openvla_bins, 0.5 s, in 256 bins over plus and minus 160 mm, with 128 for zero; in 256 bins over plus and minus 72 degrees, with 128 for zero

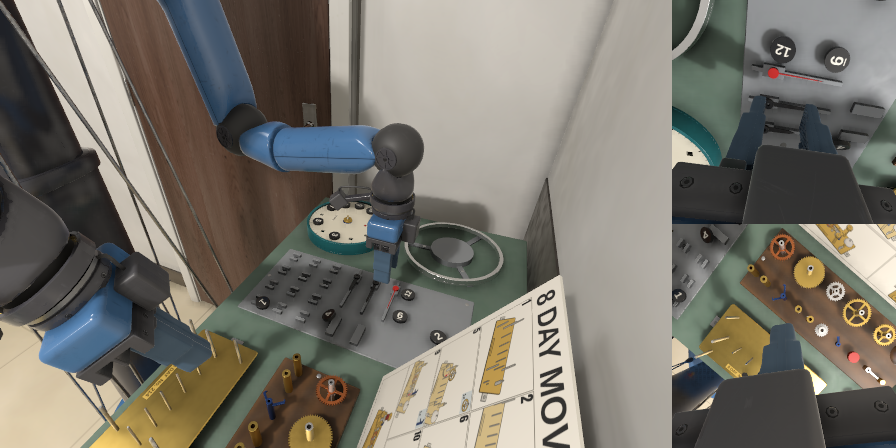R -142 127 331, 42 63 65, 43 50 -75, 0. L 90 79 608, 1 83 56, -42 52 -75, 35. Base. Camera 477, -2 -83 -56

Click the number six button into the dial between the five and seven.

128 128 128 128 128 128 0 144 167 99 128 127 128 94 128 128 128
